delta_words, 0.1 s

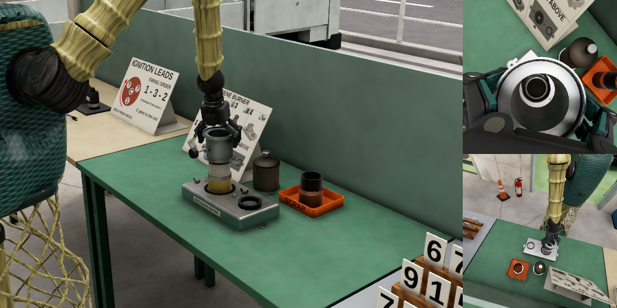R -40 688 1824, 11 96 26, 93 0 -37, 109. Base. Camera 909, 0 37 93, 100 0 0

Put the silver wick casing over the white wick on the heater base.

R left 1 down 10 near 1 cw 1 close 10 B500500500
